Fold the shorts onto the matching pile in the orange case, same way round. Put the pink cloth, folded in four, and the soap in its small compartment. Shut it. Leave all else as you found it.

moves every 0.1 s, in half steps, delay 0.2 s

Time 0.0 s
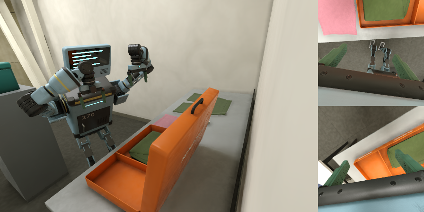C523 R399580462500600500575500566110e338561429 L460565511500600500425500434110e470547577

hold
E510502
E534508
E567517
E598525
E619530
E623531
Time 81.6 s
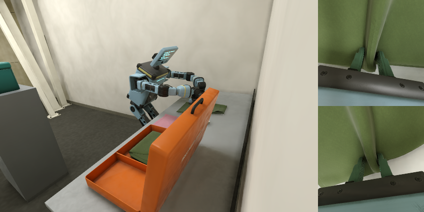C523 R577667599500600500585500448032e503602578 L604667643500600500415500553032e588606717

hold
R501510497 L503510501
hold
R499510498499500503493 L501508502501500502492
hold
hold
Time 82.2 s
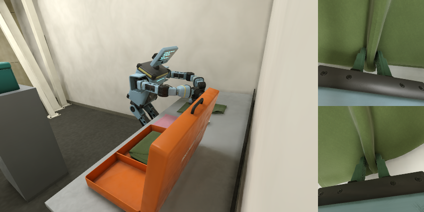C523 R577667599501600500585500448019e503602578 L604667643500600500415500552019e588606718

R499508498 L501510502
R499508498500500500492 L501510502502500499493
hold
R499510498500502500493 L499508503500500500493
R499510498500502500493 L501508502501500502493
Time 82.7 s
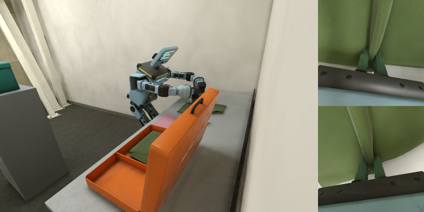C523 R577667599500600500586500448014e503602578 L604667643501600500415501552014e588606717

L499510503501500502497
hold
R497510499499500503494 L499510503501500502495
hold
hold
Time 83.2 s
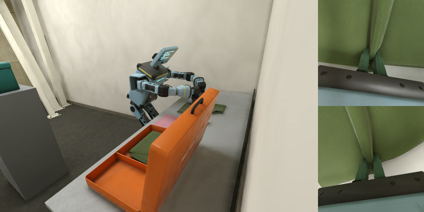C523 R577667599501600500585499448012e503602578 L604667643500600499415501552010e588606718

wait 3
R497500499 L499500503502500499500
R497490499500500500500 L499488503
R500476500499500498500 L501476502499500498500
R500464500498500497500 L500466500498500497500
R500458500498500497500 L498460501
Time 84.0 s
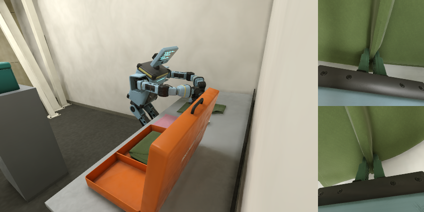C523 R577665599501600499585499448012e502600578 L604665643501600499415501552010e588605718

R499456498498500497500 L500456500498500497500
R499456498 L501454502498500497500
R500456500498500497500 L501454502498500497500
R500458500 L500458500
R500462500498500497500 L500464500501500497500
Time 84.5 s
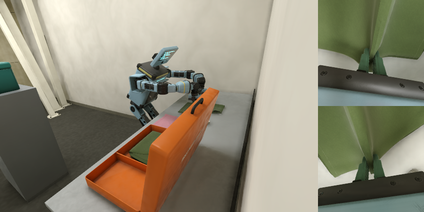C523 R577653599504600497585495448012e501594576 L604653643505600497415505552010e589599720

R500470500 L500470500500500496500e501478502
R499476498 L500478500e500482504
R499488498 L501488502
L500496500
hold
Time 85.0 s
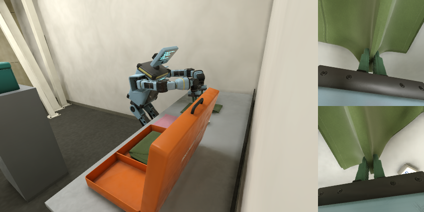C523 R577645599506600496585493448012e500590575 L604645643507600497415508552010e589595721

hold
hold
R500488500499500498500 L501488502499502498500
R502476499498500497500 L501476502
R502466499498500497500 L500466500498500497500
R500460500498500497500 L502462499
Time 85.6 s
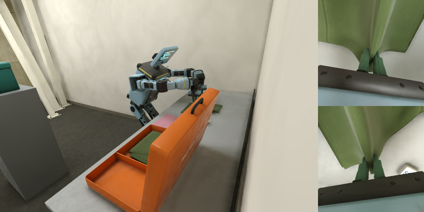C523 R577644599507600496585492448012e500589575 L604644643507600496415508552010e589594721

R500452500498500497500 L502454499498500497500
R502448499497500495500 L502448499497500495500
R503444501497500495500 L503442501497500495500
R502440499497500495500 L502440499497500495500e497464502
R502436499497502495500 L502438499497500495500
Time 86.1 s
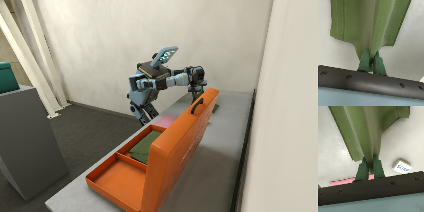C523 R577632599511599494585487449012e498583575 L604631643511599494415513552010e589588721

R502434499496502493500 L502436499496500493500
R502432499494500494500 L502432499496500493500
R502434499495500496500 L502432499497500495500
R502434499497500495500e495462510 L502434499497500495500
R502434499496500493500 L502434499496500493500
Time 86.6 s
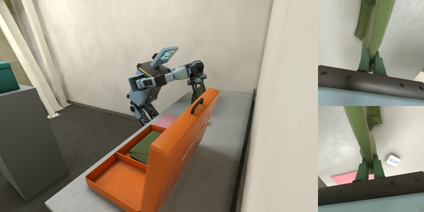C523 R578614598516598489584481449012e498574577 L605614643516598490416519551010e588579721

R502434499496500493500 L502434499496500493500e489462497
R502438499497500495500 L503438501497500495500e488462496
R502442499497500495500 L502442499497500495500
R502446499497500495500 L502448499497500495500
R502450499497500495500 L502452499497500495500
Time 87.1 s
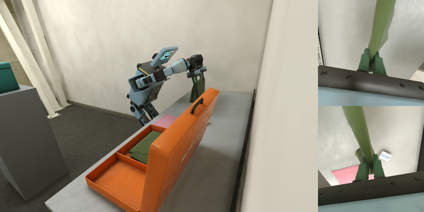C523 R578596598522597486582475449012e497565580 L605596642521597487417525551010e585570721

R502456499 L502456499497500495500
R502466499498500497500 L502464499
R500474500 L502474499499500498500
R500484500499500498500 L500484500
hold
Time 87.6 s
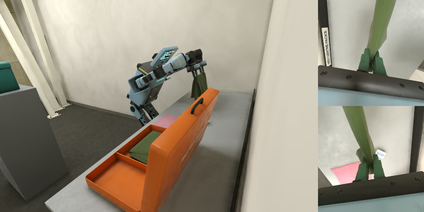C523 R579584598525595484581470450012e496560583 L605585642525596485418529550010e582565719

hold
hold
hold
hold
hold
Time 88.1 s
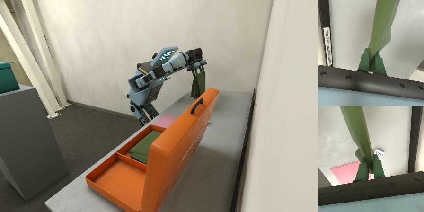C523 R579583598526595484581470450012e496560583 L605583642525596484418530550010e582564719

hold
hold
hold
hold
hold
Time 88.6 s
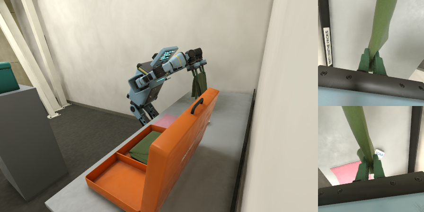C523 R579583598526595484581470450012e496560583 L605583642525596484418530550010e582564719

hold
hold
hold
hold
hold
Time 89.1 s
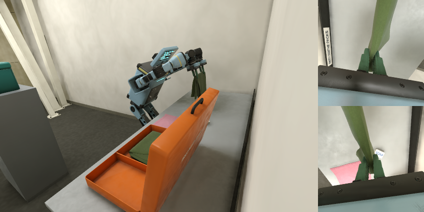C523 R579583598526595484581470450012e496560583 L605583642525596484418529550010e582564719

hold
hold
hold
hold
hold
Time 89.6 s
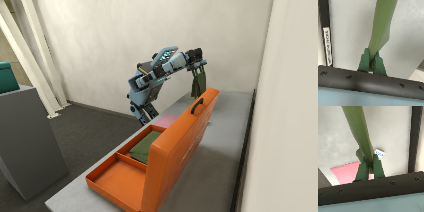C523 R579583598526595484581470450012e496560583 L605583642525596484418530550010e582564719

hold
hold
hold
hold
hold
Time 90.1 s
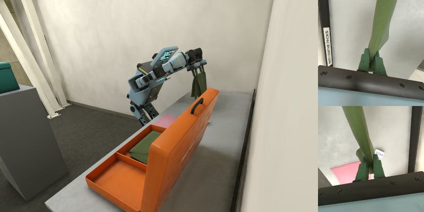C523 R579583598526595484581470450012e496560583 L605583642525596484418530550010e582564719

hold
hold
hold
hold
B500499500
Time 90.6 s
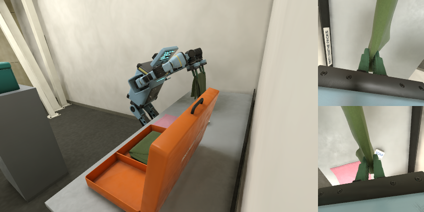C523 R579583598526595484581470450012e496560583 L605583642525596484418529550010e582564719

B500498500
B500496500
B500494500
B500492500
B500490500
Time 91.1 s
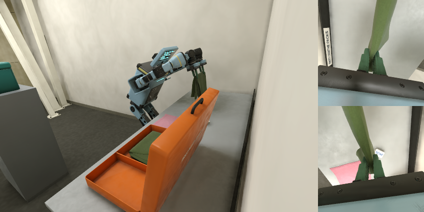C523 R578583597526595484581470450012e496560582 L605583641525596484418530550010e581564718

B500488500
B500487500
B500485500
B500483500
B500481500
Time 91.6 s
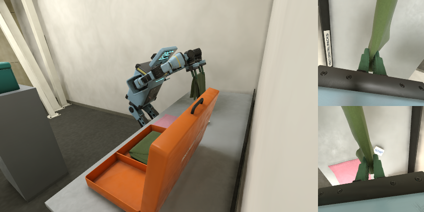C523 R575583592526595484581470450012e492560576 L601583636525596484418529550010e578564712

B500480500
B500478500
B501477500
B501476500
B500474500
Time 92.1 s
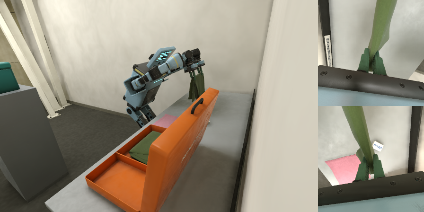C523 R569583582526595484581470450012e486560566 L596583626525596484418530550010e572564702

B500472500
B500471500
B500469500
B500468500
B500467500
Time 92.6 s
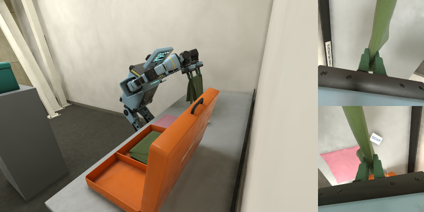C523 R561583569526595484581470450012e478560553 L588583613525596484418530550010e564564689

B500467500
B500466500
B500465500
B500463500
B501463500
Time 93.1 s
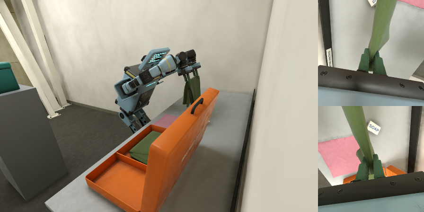C523 R551583553526595484581470450012e468560537 L578583597525596484418530550010e554564673

B501462500
B500462500
B500461500
B500460500
B500460500
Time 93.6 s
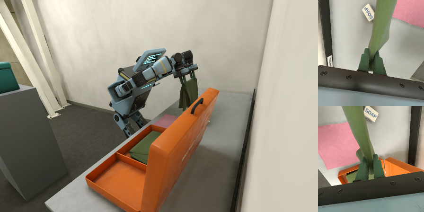C523 R541583535526595484581470450012e457560519 L568583579525596484418529550010e543564655

B500460500
B500460500
B500460500
B500460500
B501460500
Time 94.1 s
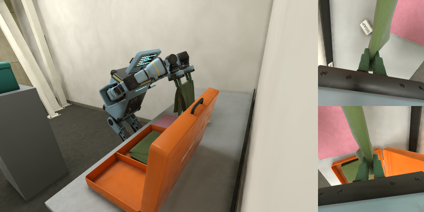C523 R529583517526595484581470450012e446560500 L556583561525596484418529550010e532564636

B501460500
B500460500
B500460500
B500461500
B500462500
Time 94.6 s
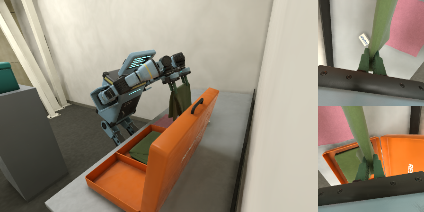C523 R518583497526595484581470450012e434560481 L545583541525596484418529550010e520564617

B500462500
B500463500
B500464500
B500465500
B501466500
